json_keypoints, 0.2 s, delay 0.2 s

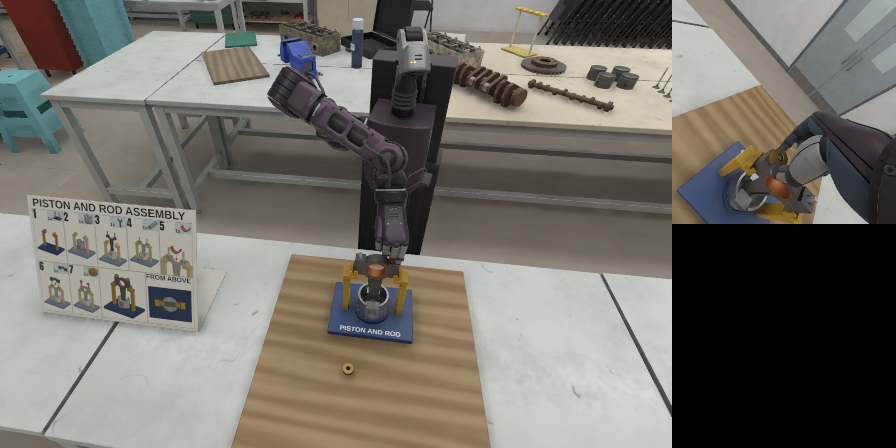R 475 72 228, -2 0 -100, 94 33 -2, 9, tips 12 25 104, 13 55 105, 6 37 57, -8 33 51, -18 33 46. Base. Camera 998 110 789, -70 -23 -68, -30 95 0
{"arm": {"points": [477.3, 71.5, 348.1, 461.4, 66.7, 228.4, 488.8, 76.4, 227.9], "thumb": [11.6, 24.6, 104.3], "index": [12.9, 55.5, 105.3], "middle": [5.7, 37.1, 56.8], "ring": [-8.4, 33.2, 51.1], "little": [-17.7, 33.2, 46.2]}, "base": [0.0, 0.0, 0.000]}

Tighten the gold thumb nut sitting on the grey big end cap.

{"arm": {"points": [476.1, 72.3, 349.0, 466.6, 76.5, 229.0, 484.8, 68.2, 229.0], "thumb": [13.0, 29.8, 102.8], "index": [13.5, 49.2, 103.7], "middle": [5.7, 37.1, 55.1], "ring": [-8.5, 33.3, 50.0], "little": [-17.6, 33.2, 44.5]}}
